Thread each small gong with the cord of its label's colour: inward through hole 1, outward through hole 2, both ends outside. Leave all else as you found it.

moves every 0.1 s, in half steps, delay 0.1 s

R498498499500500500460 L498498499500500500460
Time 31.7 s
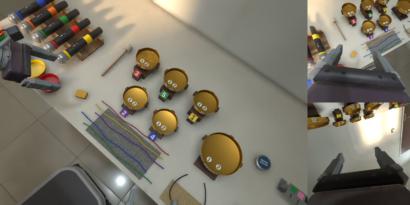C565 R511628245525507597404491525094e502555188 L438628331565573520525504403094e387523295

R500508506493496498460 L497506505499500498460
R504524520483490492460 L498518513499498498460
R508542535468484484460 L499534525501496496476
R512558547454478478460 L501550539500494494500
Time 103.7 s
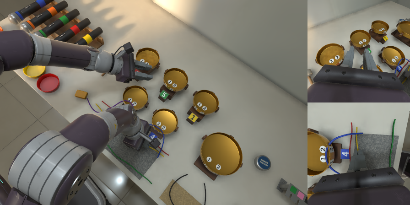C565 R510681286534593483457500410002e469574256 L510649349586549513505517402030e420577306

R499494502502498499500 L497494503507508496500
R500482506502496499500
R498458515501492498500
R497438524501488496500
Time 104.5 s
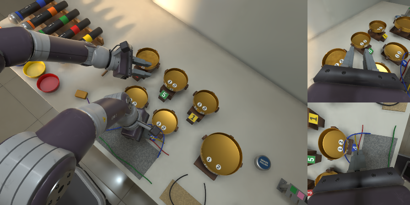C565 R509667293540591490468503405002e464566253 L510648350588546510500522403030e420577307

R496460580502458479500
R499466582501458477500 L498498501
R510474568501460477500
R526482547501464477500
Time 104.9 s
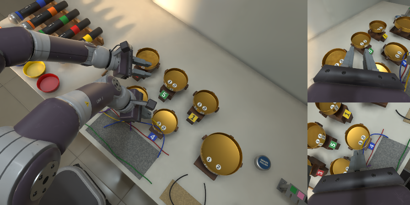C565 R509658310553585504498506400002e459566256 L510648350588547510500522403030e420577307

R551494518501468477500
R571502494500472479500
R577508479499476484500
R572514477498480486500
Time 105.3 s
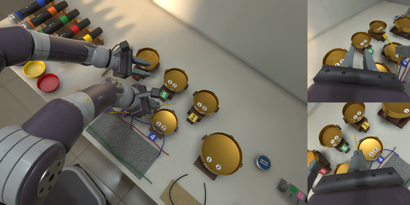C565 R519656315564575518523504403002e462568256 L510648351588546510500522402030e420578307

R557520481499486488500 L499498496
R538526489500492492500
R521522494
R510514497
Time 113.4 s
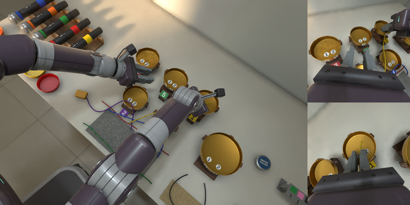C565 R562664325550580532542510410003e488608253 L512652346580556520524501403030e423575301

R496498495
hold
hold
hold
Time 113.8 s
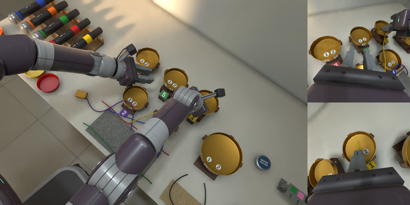C565 R562664325550581532542510410002e488608253 L512652346580556520524501403030e423575301

hold
hold
R496496495
hold
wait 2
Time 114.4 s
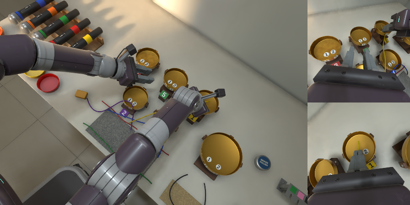C565 R562664324550580532542510410002e488608253 L512652346580556520524501403030e423575301

R498492494505508496500
R504484493511518495500
R512476490517528495500
R520474490521534494500
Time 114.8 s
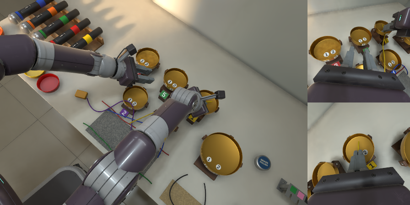C565 R564661324556576532531517406002e487601253 L512652346580556520524501403030e423575301

R530478489525534493500
R536486487527532494500
R538490489527526494500
R535494490524522495500
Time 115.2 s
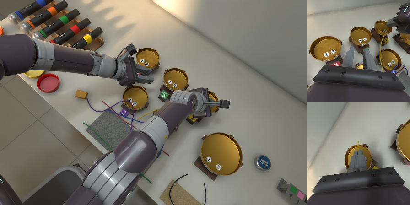C565 R571658322566568532510534406002e488602252 L512652346580556520524501403030e423575301

R522498491519520494500
R508504493511518495500
R493510498503514495500
R483512499496510495500
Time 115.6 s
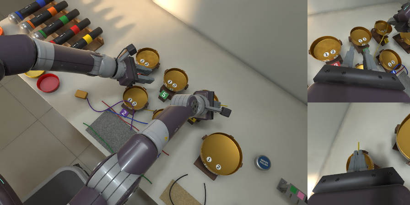C565 R574659321573563528499542409002e488607253 L512652346580556520524501403030e423575301

R483512499497506497500
R489506497
R493502496
R494498495498500501511
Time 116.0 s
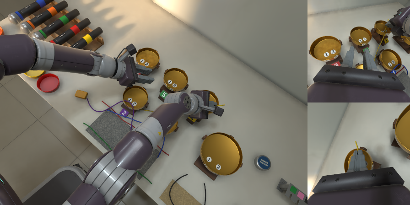C565 R572662321574562526497541409002e487608254 L512652346580556520524500403030e423575301

hold
hold
hold
R495498497502500499500
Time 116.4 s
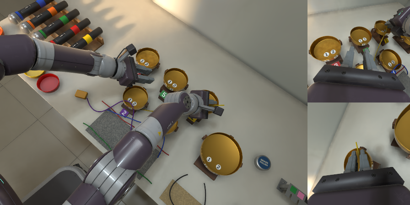C565 R572662321574562525497540408013e487608254 L512652346580556520524501403030e423575301

R492500500507498504500
R488500501512492513500
R485502500520484525500
R485504500529480533500
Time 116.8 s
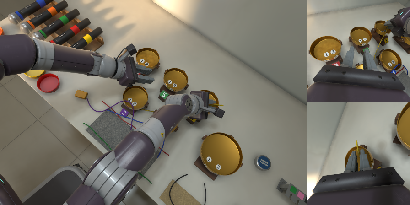C565 R571662322569565532498546411013e487604254 L512652346580556520524500403030e423575301

R491500498530482533500
R501498496525484530500
R503498497522486525500
R502498499518486520487
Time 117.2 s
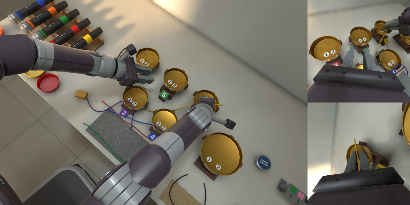C565 R570663322548570553495562422013e494599247 L512652346580556520524501403030e423575301

R499496498510490514500
hold
hold
R496498499502500499500
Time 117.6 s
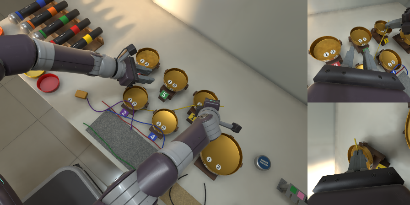C565 R571663322539570559494566425003e497603244 L512652346580556520524501403030e423575301

hold
hold
R497498497501500502500
R491494498504506505500
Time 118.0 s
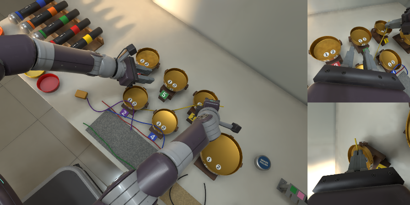C565 R571663322539570560494567426003e497603244 L512652346580556520524501403030e423575301

R488488501507514510500
R481484506510526520500
R476482509515536529500
R476480509521544536500
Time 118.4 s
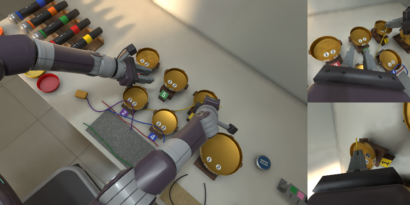C565 R568661324540571559476570432003e496600245 L512652346580556520524501403030e423575301

R476480509522548539500
R480480510522548539500
R485484506521548537500
R490486503523550537500
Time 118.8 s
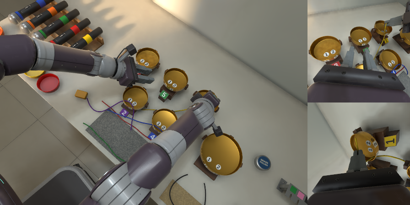C565 R564657326540572556437566460003e493596247 L512652346580556520524501403030e423575301

R496488499524552539500
R501490496524554539500
R504494493523552537500
R504494491523550535500
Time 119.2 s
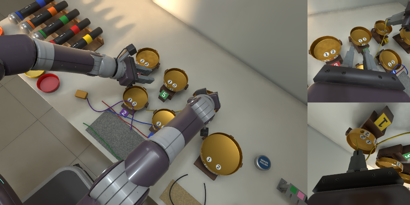C565 R565655326541575553411545506003e492597248 L512652346580556520524501403030e423575301

R504496491522546531500
R502496491516534525500
R500498492511522516500
R498498494506512507500
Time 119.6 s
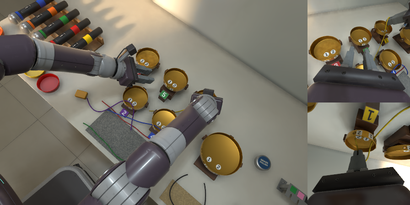C565 R566655325541576551409526533003e493598248 L512652346580556520524501403030e423575301

hold
hold
R496498493498504501500
R495498491496508501500
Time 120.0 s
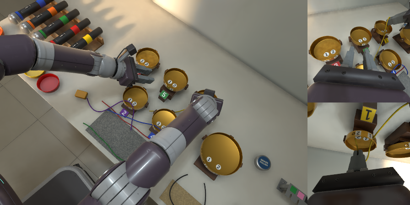C565 R566655324542576550411524538003e493597248 L512652346580556520524501403030e423575301

R495498489496510501500
R495498489496510501500
hold
hold
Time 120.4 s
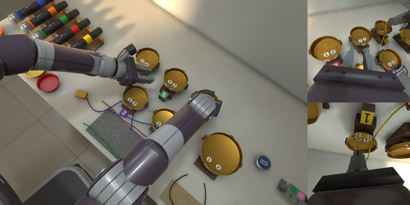C565 R565655323544577545413524543003e492596248 L512652346580556520524501403030e423575301

hold
hold
R496500495
R496502495
R496502493
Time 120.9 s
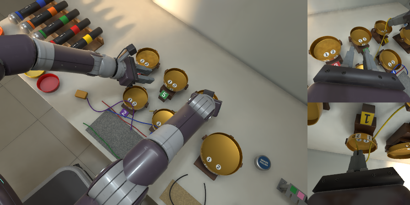C565 R565656323544578545413524543003e492595248 L512652346580556520524501403030e423575301

R496502495
hold
R497498497
hold
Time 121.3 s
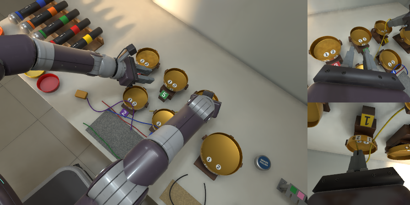C565 R565656322544578545413524543003e492595248 L512652346580556520524501403030e423575301

hold
hold
R498496499
R498494501
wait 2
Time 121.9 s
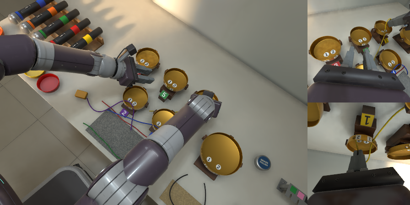C565 R565656322544578545413524543003e492595248 L512652346580556520524501403030e423575301

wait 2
R497494503
R496490507
R495486512
R496482514
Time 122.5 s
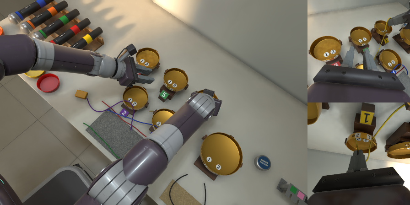C565 R565655324544578545413524543003e492597249 L512652346580556520524501403030e423575301

R494486502
R496490487
R497494474
R497500468
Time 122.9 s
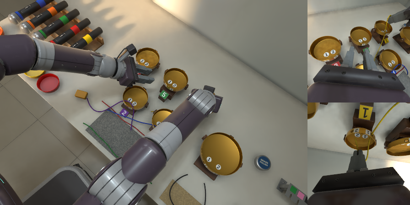C565 R565653325544577545413525543003e491597249 L512652346580556520524500403030e423575301

R497510474
R497518484
R498524492500502500500
R499524496
